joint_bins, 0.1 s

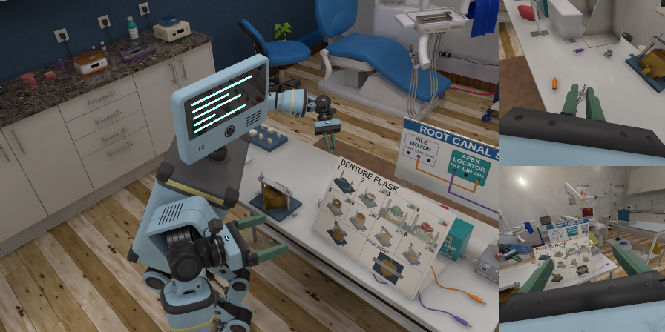R joints 49 60 59 138 -78 84 11, 325 -369 1275, 87 48 -7, 48 -86 13, 110. L joints 104 78 -84 76 -34 77 -92, 502 447 944, 19 -81 -55, -98 -21 -1, 15. Torso joints 391. Base. Camera 418 -1010 1969, -15 78 -61, 99 12 -9

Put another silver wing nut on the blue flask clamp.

128 128 128 128 128 128 128 255 128 128 128 127 128 128 128 23 128 110 138 127
